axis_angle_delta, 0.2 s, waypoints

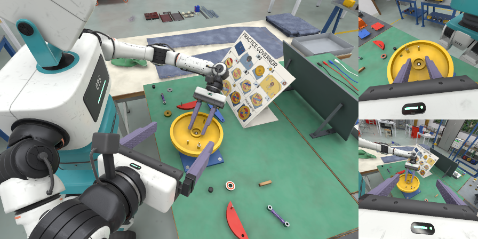R 369 -204 387, 48 77 -42, 87 -49 8, 128. L 453 35 98, -41 -69 -60, -86 51 0, 48. Base. Camera 359 -446 735, 3 65 -76, 100 -5 0

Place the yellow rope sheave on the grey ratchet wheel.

right position: 0.0 0.0 0.0
left position: 0.0 0.0 -0.4; rotation: -0.92 0.39 0.04 0.1; gripper: 3.8
base: 0.0 0.0 0.0
